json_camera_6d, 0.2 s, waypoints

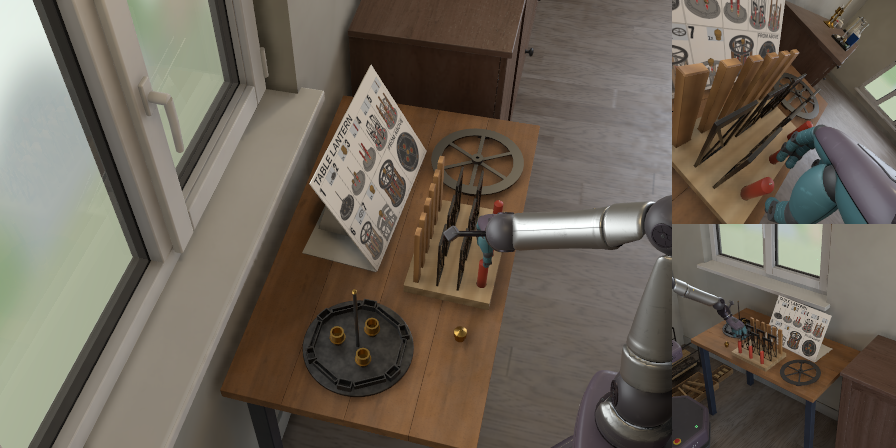R 328 61 1865, 5 64 77, 4 -77 64, 44, tips 15 17 124, 24 77 125, 6 76 125, -10 40 66, -21 39 59. Base. Camera 1631, -5 -64 -77
{"arm": {"position": [0.328, 0.061, 1.865], "rotation": [-0.998, 0.004, 0.068, 0.040, -0.768, 0.639], "gripper": 0.044, "thumb": [0.015, 0.017, 0.124], "index": [0.024, 0.077, 0.125], "middle": [0.006, 0.076, 0.125], "ring": [-0.010, 0.040, 0.066], "little": [-0.021, 0.039, 0.059]}, "base": [0.000, 0.000, 0.000]}

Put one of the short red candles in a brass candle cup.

{"arm": {"position": [0.329, 0.074, 1.880], "rotation": [-0.998, 0.005, 0.066, 0.039, -0.769, 0.638], "gripper": 0.044, "thumb": [0.015, 0.017, 0.124], "index": [0.024, 0.077, 0.125], "middle": [0.006, 0.076, 0.125], "ring": [-0.010, 0.041, 0.065], "little": [-0.021, 0.039, 0.059]}, "base": [0.000, 0.000, 0.000]}
